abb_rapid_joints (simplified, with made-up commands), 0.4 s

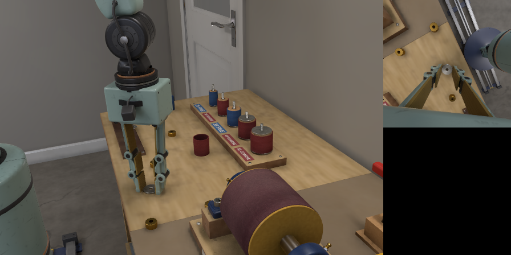R joints 114 26 143 0 12 -79, -154 -420 825, 0 0 -100, 57 82 0, 36. Torso joints 19. Base. Camera -930 -314 1300, 88 -24 -41, -29 -95 -6
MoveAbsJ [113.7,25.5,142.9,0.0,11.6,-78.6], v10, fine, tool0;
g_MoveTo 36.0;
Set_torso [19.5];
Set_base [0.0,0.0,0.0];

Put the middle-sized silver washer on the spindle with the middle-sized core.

MoveAbsJ [112.7,21.8,141.2,0.0,17.0,-77.6], v100, fine, tool0;
g_MoveTo 30.9;
Set_base [-0.1,0.0,0.0];
